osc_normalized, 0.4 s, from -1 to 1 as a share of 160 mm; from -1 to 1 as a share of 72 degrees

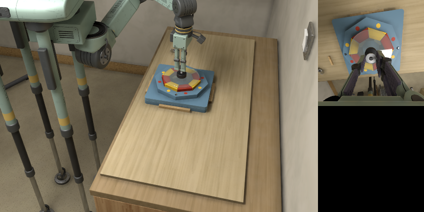R 580 6 1000, 0 0 -100, -26 -97 0, 28. Base. Camera 616 -1156 1771, -8 76 -65, 99 11 0

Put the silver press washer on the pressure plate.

[0.005, -0.001, -0.047, 0.006, 0.007, 0.000, 0.62, 0.000, 0.000, 0.000]
